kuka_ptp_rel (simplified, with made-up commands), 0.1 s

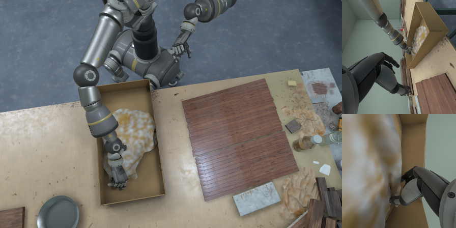R joints 89 79 -122 59 9 -19 66, 491 -787 18, -4 -69 -73, 98 -17 10, 26, tips 12 12 105, 13 67 106, 5 36 61, -8 35 52, -18 33 49. L joints 72 18 -72 132 32 -56 -14, 424 -173 226, 65 -43 -62, 36 90 -24, 39, tips 13 -4 104, 13 -74 105, 5 -37 62, -8 -34 55, -18 -33 50. Torso joints 235. Camera 705 -681 1123, -18 27 -95, 81 58 1

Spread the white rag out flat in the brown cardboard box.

R: PTP_REL {A1 0.13, A2 -0.12, A3 -0.07, A4 -0.34, A5 0.50, A6 0.24, A7 -0.48}
R: GRIP(34.7)
R: SET_thumb({thumb_x -0.3, thumb_y 1.2, thumb_z -0.4})
L: GRIP(39.2)
